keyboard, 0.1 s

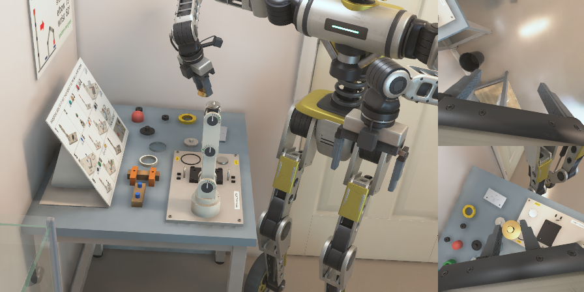R 8 698 1499, 31 91 26, 62 1 -78, 35. L 335 583 906, 0 100 0, 84 0 -55, 110. Base. Camera 936, 4 51 86, 100 -8 0

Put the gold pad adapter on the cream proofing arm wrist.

R> a2 r17 s18 e3 x14
